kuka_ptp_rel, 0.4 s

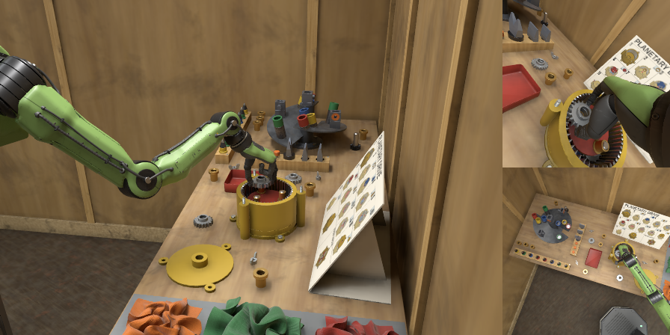R joints 31 22 77 -78 33, 624 -384 121, 0 1 -100, 77 -63 -1, 31, tips 16 15 125, 15 77 125, 7 45 63, -10 44 55. Torso joints 739. Base. Camera -360 -1190 782, 68 59 -44, 64 -77 -2

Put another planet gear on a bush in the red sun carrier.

PTP_REL {A1 -0.52, A2 -0.10, A3 -0.68, A4 1.23, A5 0.86}
GRIP(16.2)
